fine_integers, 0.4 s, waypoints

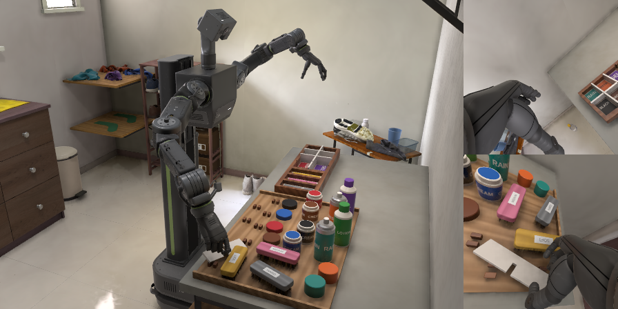R 411 -701 55, -16 24 -96, 85 -46 -26, 30, tips 13 10 91, 13 69 92, 5 36 62, -9 34 56, -18 33 50. L 429 330 345, 0 0 -100, -100 0 0, 81, tips 13 10 103, 18 -89 104, 3 -90 105, -11 -90 102, -24 -88 86. Base. Camera 841 -1595 734, -37 85 -37, 92 39 0
41131,-70088,5498,-24544,-14398,259,3004,1295,1015,9110,1306,6909,9162,527,3648,6249,-857,3375,5554,-1830,3287,5035,42871,33030,34515,22215,-22198,-27,8060,1264,1034,10330,1774,-8904,10425,335,-8954,10525,-1055,-9011,10210,-2366,-8788,8574,0,0,0

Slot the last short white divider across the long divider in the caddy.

40565,-69160,1994,-24512,-14473,199,3032,1305,981,9107,1308,6933,9165,528,3646,6300,-863,3354,5604,-1813,3290,5050,42879,33022,34513,22217,-22200,-33,8060,1264,1034,10330,1774,-8904,10425,335,-8954,10525,-1055,-9011,10210,-2366,-8788,8574,4,-5,0
